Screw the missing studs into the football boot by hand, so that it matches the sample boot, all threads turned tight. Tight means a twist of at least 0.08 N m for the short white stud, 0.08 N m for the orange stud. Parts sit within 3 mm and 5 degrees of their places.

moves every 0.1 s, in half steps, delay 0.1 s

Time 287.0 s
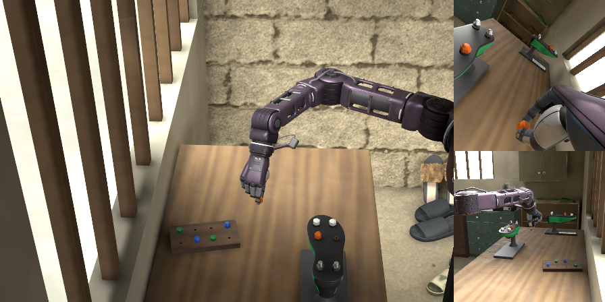C536 R515810629500600500480500402004t513526604i514549605m506538553r492535547l482535543e562770700

R565484460500428500500
R565486460500426500500
R565488458500428498500
R565490458500428498500e480490452
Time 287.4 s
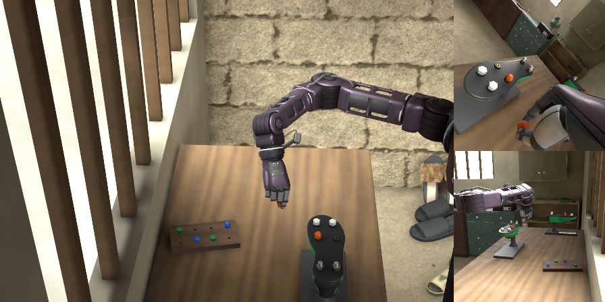C536 R528807620500600500533500406004t513526604i514549605m506538553r492535547l482535543e558770693

R567492460500428498500e483470449
R567492460500428500500e486464447
R567494458500428500500e488452438
R567496458500428500500t504522492i503480491r500501500e494432429
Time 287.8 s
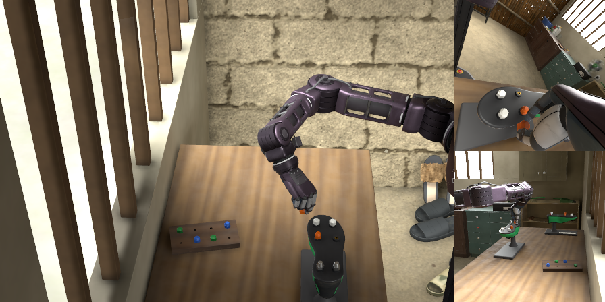C536 R542806612500600500576500435004t513526604i514549605m506538553r492535547l482535543e555762681

R567498460500430500500e502424422
R564498462500434500500e509426418
R557506466500454500500e509448434
R547516474500480500500e504480464
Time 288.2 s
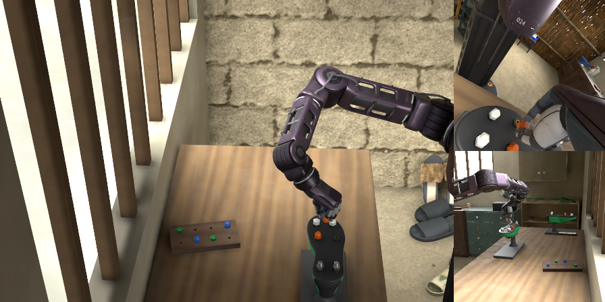C536 R554806604500600500596500473004t515527604i513549605m506538553r492536547l482535543e556750668

R530520485e499504487
R514520493e495514495
R507514497e496514501
hold
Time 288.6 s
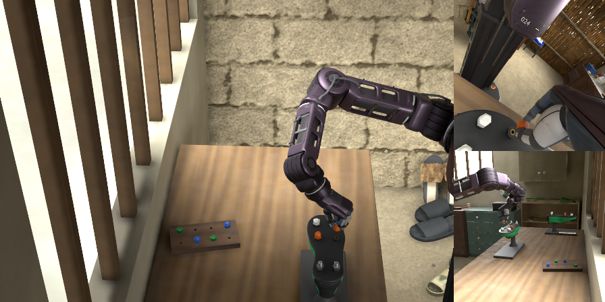C536 R559810602500600500597500477004t516527604i513549605m506538553r492536547l482535543e556749664

hold
Rt500522491i504479491
hold
hold
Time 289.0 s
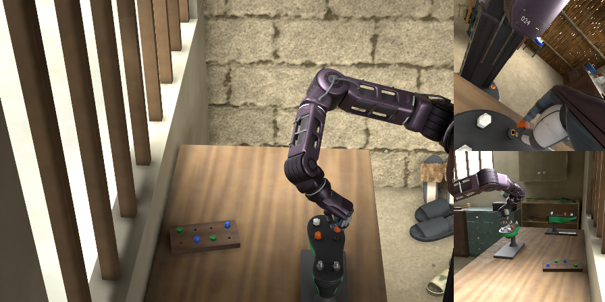C536 R559810602500600500597500477004t515527604i513549606m506538553r492536547l482535543e556749664

hold
R500500500
hold
hold
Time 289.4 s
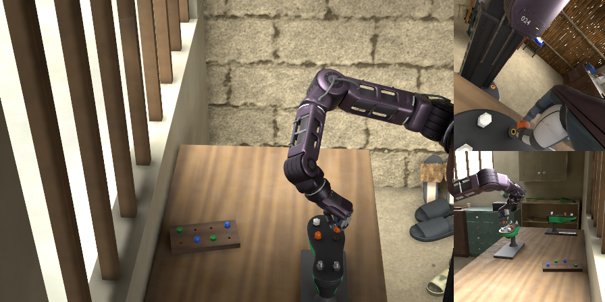C536 R558810602500600500597500477004t515527604i513550606m506538553r492536547l482535543e556749664

hold
R504508499
R504518499t500521492i504478490
R504520499
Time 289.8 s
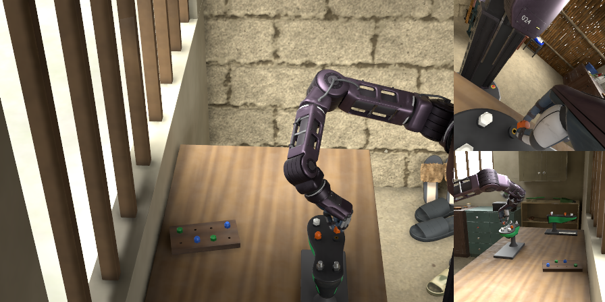C536 R559812602500600500597500477004t514527604i513550606m506538553r492536547l482535543e555751664

R502516499
R502512499
R504508499
R504506499
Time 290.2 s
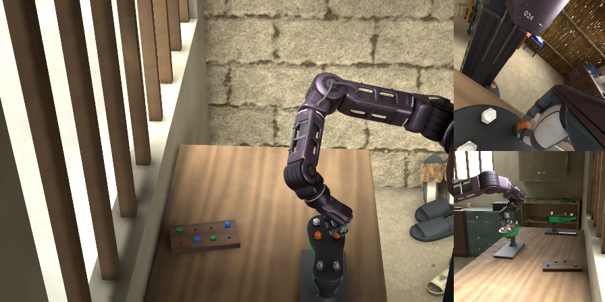C536 R559815602500600500597500477004t512527604i514549606m506538553r492536547l482535543e555752663

R504506499
hold
Rt504522491
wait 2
R502502499500524500500
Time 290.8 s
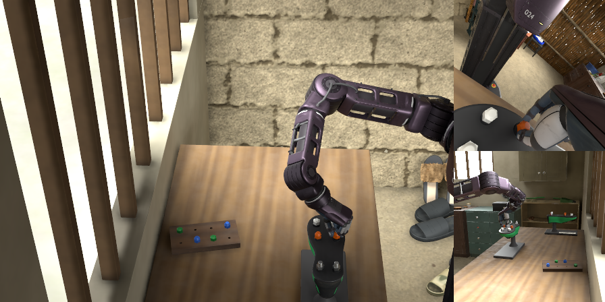C536 R559816602500600500597500477004t512526604i514548605m506538553r492536547l482535543e555752663

R502502499500550500500e497518549
R502502499500580500500e500530580
R502502499500600500500e508524590
R502502500500610500500t505522492i503480491
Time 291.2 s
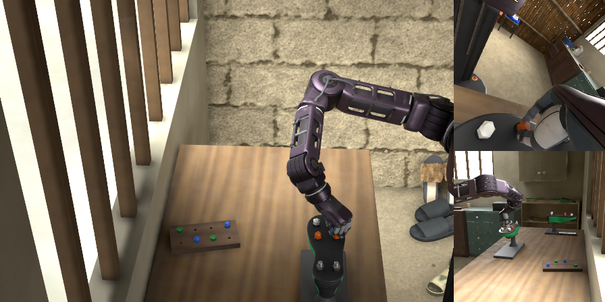C536 R559816601500600500579500439004t512526604i514548605m506538553r492536547l482535543e555755672

R502502499500608500500
R502502499498592500500t506522491
R502502499498574500500
R502502500500562500500
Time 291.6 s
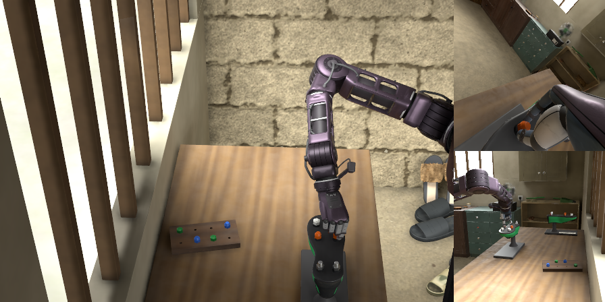C536 R558816601500600500514500401004t512526604i513549605m506537553r492536547l482535543e560748685

R504502501500560498500e516454492
R506502501500562498500e504492499
R504502499500564500500e491524510
R504502499500564500500e484544507
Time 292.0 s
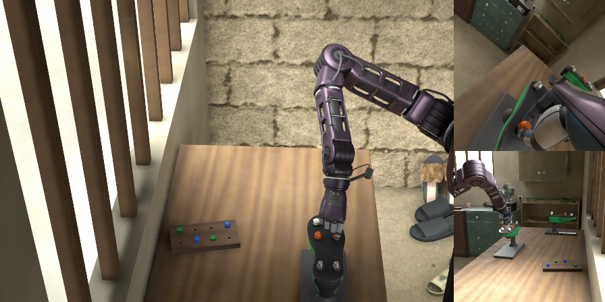C536 R558816601501600500470501405004t512527604i513549605m506537553r492536547l482535543e561744685

R504502499500578500500e478552491
R502502500500596500500
R504502499500610502500e485488416
R506502499500614500500e503442384
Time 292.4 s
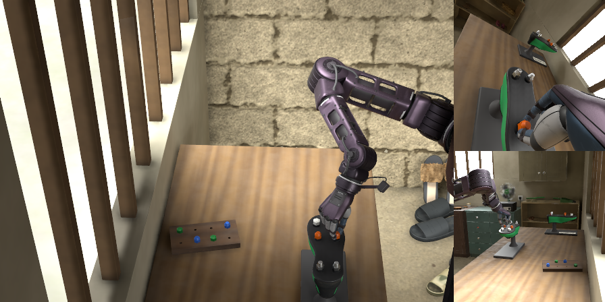C536 R558816601501600500424501435004t513527604i513550606m506537553r492536547l482535543e558750681

R506502499502614500500e528412363
R504502499502612500500t506520492e552406358
R504502501501614502500e568416362
R504500501501616502500e567444380
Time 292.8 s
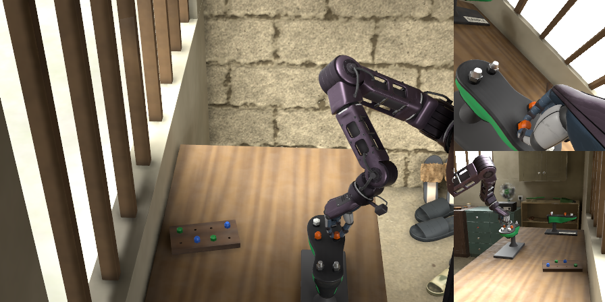C536 R558816602500600499402500522003t513527604i513550606m506537553r492536547l482535543e566731648

R504500499502614500500e546482410
R504500499500614500500e532500427
R504500499500584500500
R505500497500540500500
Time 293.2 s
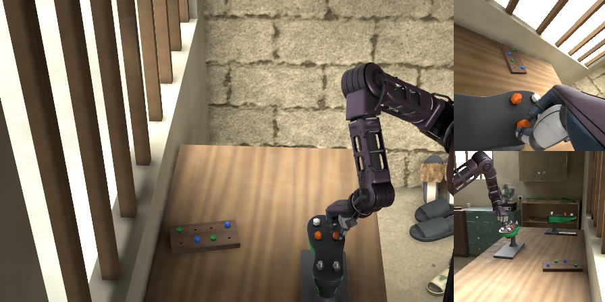C536 R558816602500600500444500583003t516527604i513550606m506537553r492536547l482535543e574728633

Rt501520492i504478490
hold
Rt500519493
R503500497500498500500t500509497i501489496
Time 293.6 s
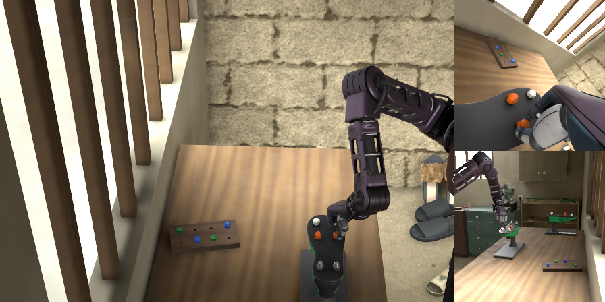C536 R559816602500600500448500585003t516527604i514550606m506537553r492536547l482535543e574729632

R503500497500494500500t500499500i499500500
R503500497500484500500t500498500i499502500
R502500499500470500500t500496500i499504500
R502500499500444500500t499494500i500506499m500499502r500499502l500500501e506482518
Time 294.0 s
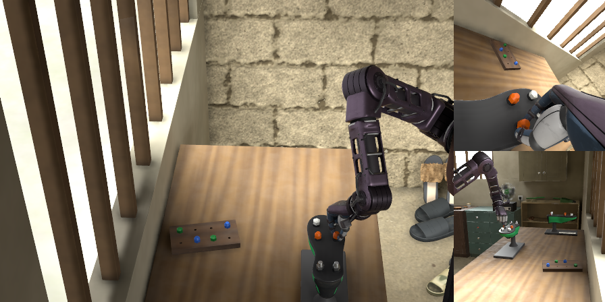C536 R559816602500600500438500578007t516525604i513553606m506537553r492536547l482535543e574728633

R500500500500408500500t498496501m500500504r500498503l500499503
R502500500500388500500m500498505r500497504l501498504
R504500501500382500500t498500500i500501500m500500507r500499505l500499504e459508595
R504500501498382500500i500499500e435544627
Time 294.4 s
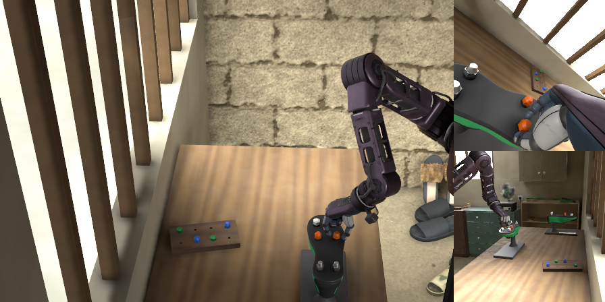C536 R559816602500600501401500514013t514521605i513558605m506536558r492534552l482533547e571726646

R500500498498378500500t499500500m500500502l500500502e428582656
R500500498498380500500m500500502r500500502e441608663
R500500500498380501500l500500501e469602651
R498498501498392501500l500500501
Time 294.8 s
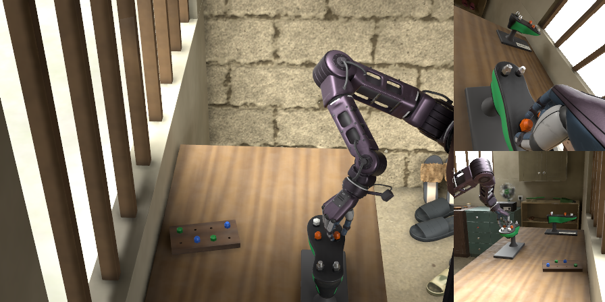C536 R559817602501600500426501432013t513521605i513557605m506536562r492534555l482533549e559744677

R500498500500408502500
R500500498500420500500l501500501
R500500498500426500500e504504517
R497498497498430500500e493532519
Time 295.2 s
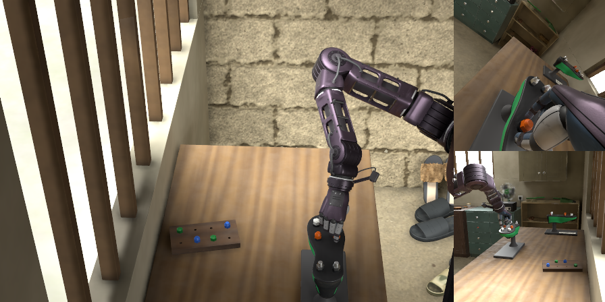C536 R559816602500600501474501403013t513521605i513557605m506536562r492534555l482533550e561746685

R499500498498430500500e485560519
R500500500500428500500
R502500500500416500500
R504500499500406500500
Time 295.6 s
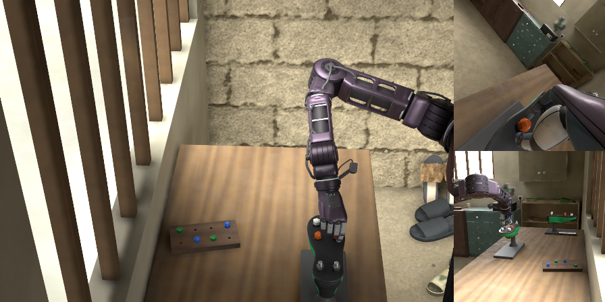C536 R558816602500600500525500403013t513521605i513557605m506536562r492534555l482533550e558755688

R505500497500394500500
R502500499500386500500e480520421
R502498499498412500500
R505498497498458500500
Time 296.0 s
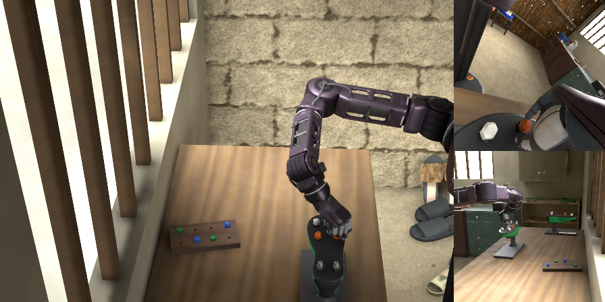C536 R558816602501600500588499453013t513521605i513557605m506536562r492534555l482533550e553763673

R504500501
hold
R502498500501500502500
hold
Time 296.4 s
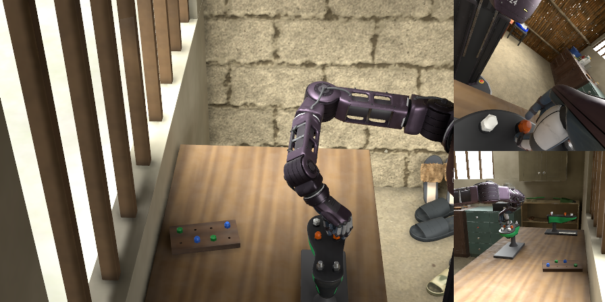C536 R558816602501600500590499457013t513521605i513557605m506536562r492534555l482533550e553763672

R502500499500494500500t500505500i500496500
R502500499500470500500e498494473
R502500499500448500500t500505500i500496500e500476449
R502500499500450502500t499505500i500495500e504460448
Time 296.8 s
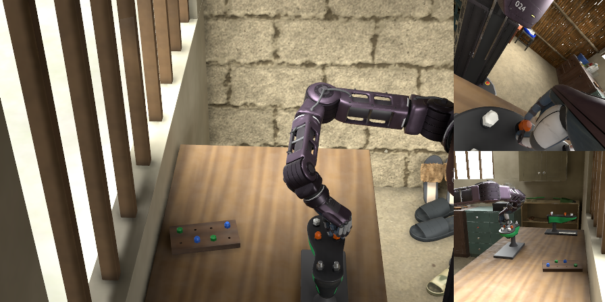C536 R558816602501600500597499476007t513525605i513554605m506536562r492534555l482533550e553761666

R502498499500466502500t499500500e509454461
R504498501502482500500t500501500i500499500
Rt501510497i502492497m500500499r500500499l500500499
R502500500500500500500t502519493i503484493m500500497r500500497l500500498
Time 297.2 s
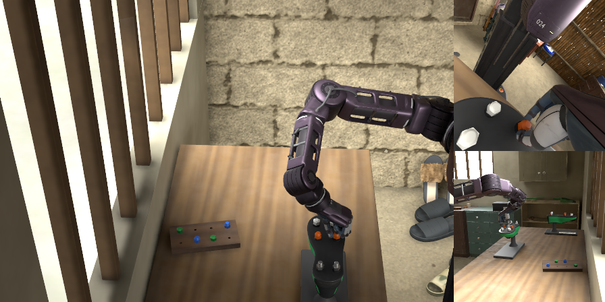C536 R558816602501600501600500493005t513526605i513551605m506536562r492534555l482533550e554755660

R502498500500506500500t503524490i504480491
R502498500500526500500t502522491m500500497l500500498
R504498499500552502500m500500497r500500498l500500498
R504498501500582502500t503521491r500500498e503506575
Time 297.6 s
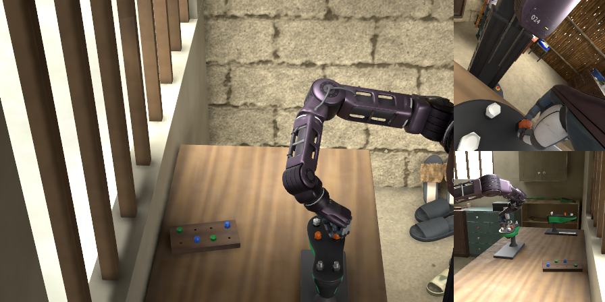C536 R558817602500600500596500473003t512528604i513551605m506536558r492534552l482533547e554755665

R502498500500604500500m500500497r500500498l501500498e507514592
R502498500500616500500
R502498499500614500500m500500497r500500498l500501498
R502498499498596500500
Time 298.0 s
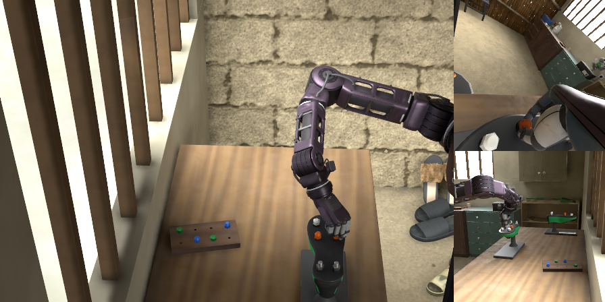C536 R558817602500600501549501413002t512529604i513551605m506537555r492534550l483533545e557754682

R502498499498580501500
R502498499500574502500i504479491m500501499r499501499l500501499
R502498499500568500500e521438489
R504498499500562498500e509478498
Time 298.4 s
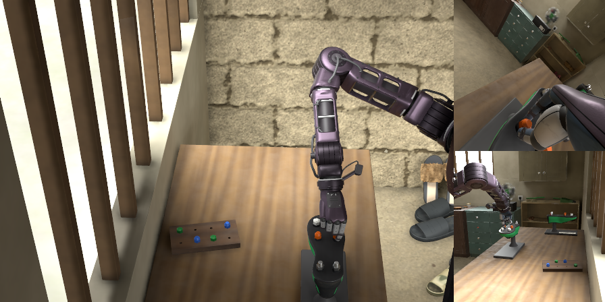C536 R558817602500600500496500400003t512528604i513551605m506537553r492534548l482535544e562742684

R504498499500558498500t504521492r500501499l500500499e495520511
R502498499500562500500e485546513
R502498500500580500500e478556499
R502498500500602500500
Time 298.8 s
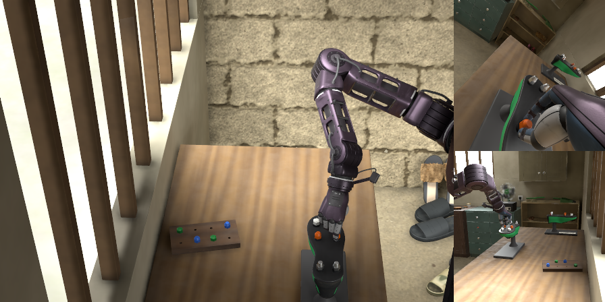C536 R558817602501600500458501409003t512529604i513551605m506537553r492535547l482535543e560746685

R502498499500616502500e482496420
R502498499501620502500e499450383
R502498499502620500500e527410358
R502498499502618500500e556394349
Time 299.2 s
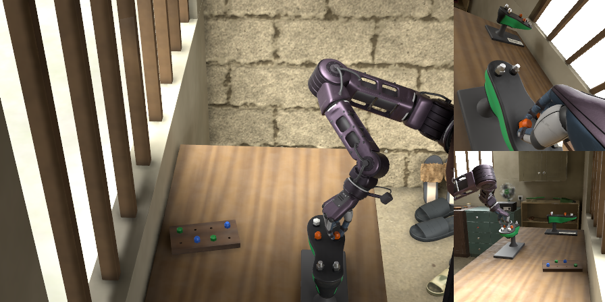C536 R558817602501600499402501480003t513529604i513551605m506537553r492535547l482535543e559740662

R502498500504618501500e575408355
R501496502504622501500e575438374
R502496500501622502500e549482407
R502498500500614502500e528504433
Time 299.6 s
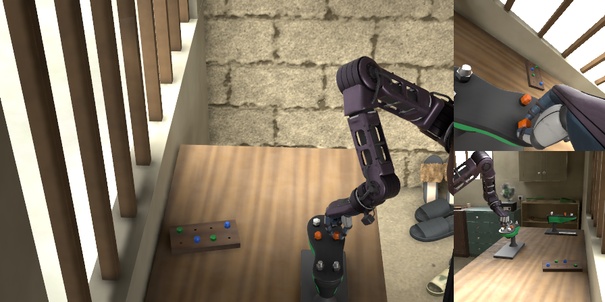C536 R558817602500600500415500553003t514528604i513551605m506537553r492535547l482535543e571727641

R502498500500578500500e519504455
R504496499502532500500
hold
hold
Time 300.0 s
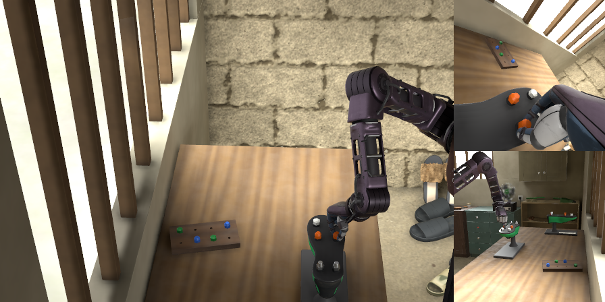C536 R558817602499600500448500586003t513528604i513551605m506537553r492535547l482535543e575728631

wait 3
R504494501
hold
hold
R504496501500496500500t502519493i503483493r500501499
R504496499500490500500t501508498i501493498
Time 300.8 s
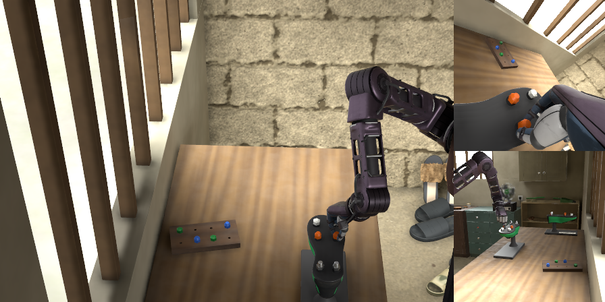C536 R558816602500600500448500585003t514528604i513551605m506537553r492535547l482535543e575728631

R504496499500480500500t500499500i500501500r500499500
R504496501500464500500t500497500i500503500r500499501
R502496500500434500500t500495500i500504500
R502498500500406500500e486488552
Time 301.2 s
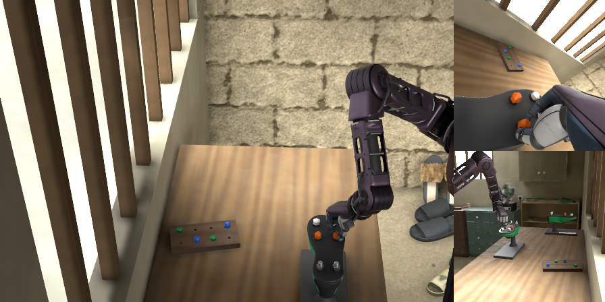C536 R558816602500600500430500572007t514525605i513553605m506537553r492535547l482535543e575725634

R502498500500394500500
R502500500498390500500t499498500m500499503r500500502l500500502e462510592
R504500499498390500500m500500505r500499505l500499503e441540618
R504500499498390500500i500501500l500498505e434572641
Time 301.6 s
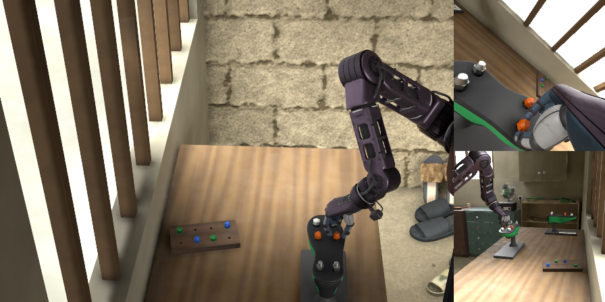C536 R559816602500600500400500501011t514522605i513556605m506537555r492535549l482535544e567728653

R502500499500392500500m499500505e442596649
R500500498500392500500m499499503r500500502l501499503e460608645
R500500500498394500500m500499503r500500502e483598623
R500500500498396500500m500500502
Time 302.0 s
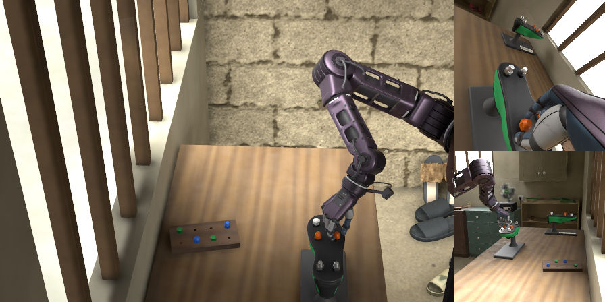C536 R559816602501600501423501437013t513522605i513557605m505537560r492534553l482533548e559743676

R500500500500406500500r500500502l500500501
R499498498498418500500e504516526
R499498496498422500500m500500501l500500501e494538517
R499500498500422502500
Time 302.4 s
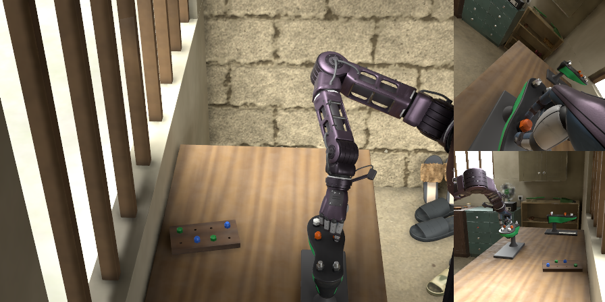C536 R559816602501600501488501401012t513521605i513557605m505536562r492534555l482533549e559753689

R500500500500420502500
R502500499500414500500
R504500499500400500500
R503500497498392500500
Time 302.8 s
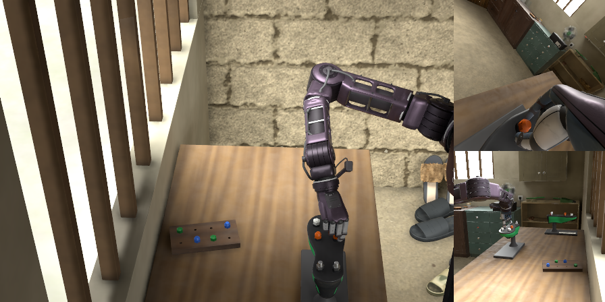C536 R558816602500600501547501412012t513521605i513557605m505536562r492534555l482533550e556761683

R503498497498390500500e481516422
R502498499500406500500e489498425
R504498499500448500500
hold
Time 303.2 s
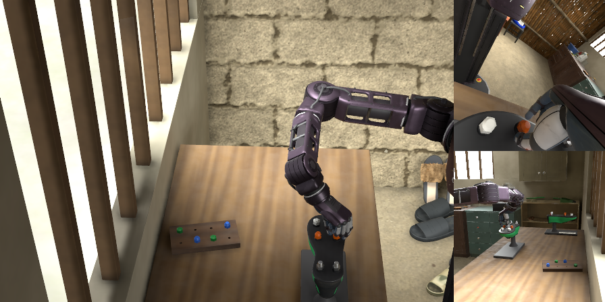C536 R559816602501600500593499464012t513521605i513557605m505536562r492534555l482533550e553763670

R501500502501498502500
hold
hold
R502498499500500500500
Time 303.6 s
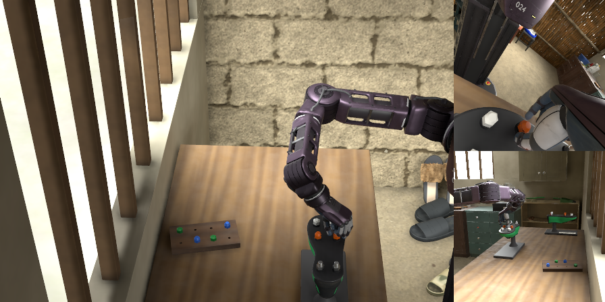C536 R558816602500600500594500466012t513521605i513557605m505536562r492534555l482533550e553763669

R504498499500498500500t500504500i500497500
R504500501500478500500t500506500i500495500e501484480
R504500499500452500500e507450446
R503498497500448500500t499501500i500495500e514430433
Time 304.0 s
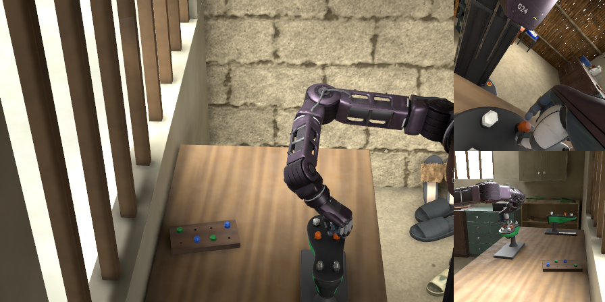C536 R559816602501600500597500477008t513524605i513554605m505536562r492534555l482533550e553758664

R503498497500462500500i500495500e517438444
R502498500500478502500i500495500e514458466
Rt500504499i500497499
Rt501513496i502490496m500500499r500500499l500500499
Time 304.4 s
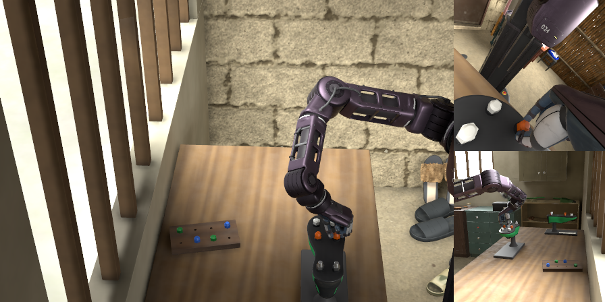C536 R559816602500600500600500502006t513524605i513551606m505536562r492534555l482533550e556749656

R502500500502502500500t502520493i503482492m500500497r500500497l501500498
R502498500502520500500t502523491i504478490e495510519
R502498500500542500500m500500497l501500498e491520547
R504498501498574500500m500500497r500500498l501500498e489534580
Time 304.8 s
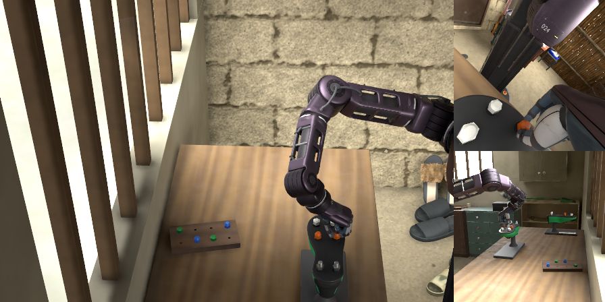C536 R559816602500600501600500496003t512527604i513550605m505536560r492534553l483533548e556750657

R502498500500602500500t504521492r500500498e496538604
R502498500500618500500t506522492m500500497r500500498l500500498e507526609
R502498500500618502500
R502498499498608501500t508521492m500500497r500500498l500500498
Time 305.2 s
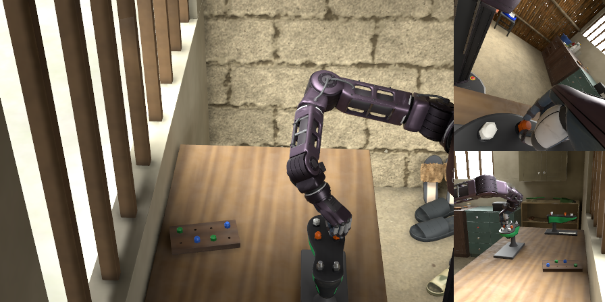C536 R558816602500600501568501427002t509528604i515550605m505537556r492534551l483533546e556755680

R502498499498594500500e526448537
R502498499498586500500
R504498501500572500500m500501498r500501498l500501499e530418487
R506498501500560500500e519446488
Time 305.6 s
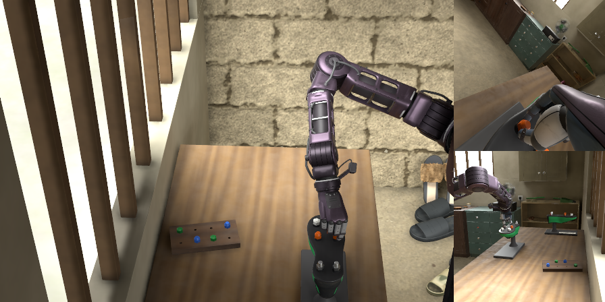C536 R558816602500600500507500400003t511528604i515550605m506537554r492534549l483533544e562742683

R506498501500554500500e505488503
R506498501500552500500e492526515
R506500501502566500500t508521492r499501499l500501499e481554512
R504498501502592500500e472562489
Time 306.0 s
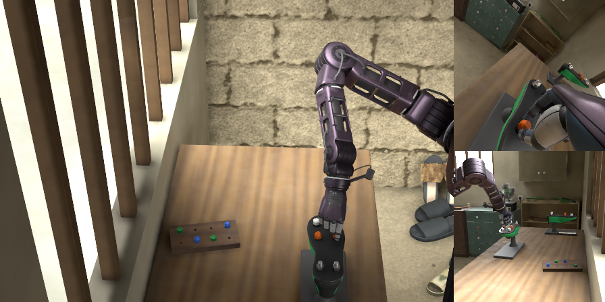C536 R558816602501600500467500406003t510528604i514550605m506538553r492535548l482534544e561745685

R504498501500614502500
R504498499500620502500e488480403
R507498497502620500500e513428367
R507498497502620500500e544398348
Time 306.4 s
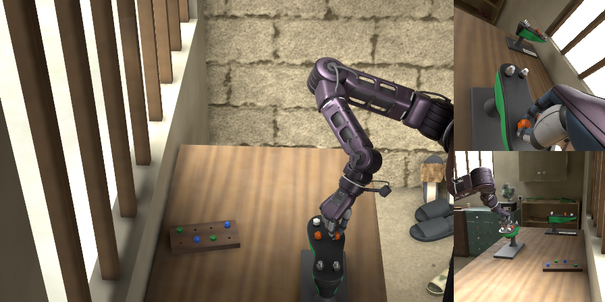C536 R558816602501600499414501449003t513528604i514551606m506538553r491535547l482534543e557747674

R506498499503620503500e572396344
R504498501503622503500e581422359
R502496499501622502500e560466393
R502496499502620500500e531500423
